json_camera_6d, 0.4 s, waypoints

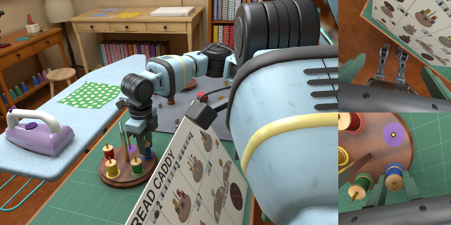R -74 109 851, 7 85 52, 41 -50 76, 31. L 123 96 391, 7 85 52, -10 -51 85, 110. Base. Camera 592, -7 -85 -52
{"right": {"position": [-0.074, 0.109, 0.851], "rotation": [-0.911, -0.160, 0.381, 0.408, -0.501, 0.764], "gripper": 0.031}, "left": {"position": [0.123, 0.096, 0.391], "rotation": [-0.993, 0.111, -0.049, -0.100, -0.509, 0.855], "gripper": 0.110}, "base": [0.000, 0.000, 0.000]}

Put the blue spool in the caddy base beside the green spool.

{"right": {"position": [-0.074, 0.115, 0.855], "rotation": [-0.911, -0.163, 0.380, 0.408, -0.499, 0.764], "gripper": 0.026}, "left": {"position": [0.123, 0.096, 0.391], "rotation": [-0.993, 0.111, -0.049, -0.100, -0.509, 0.855], "gripper": 0.110}, "base": [0.000, 0.000, 0.000]}
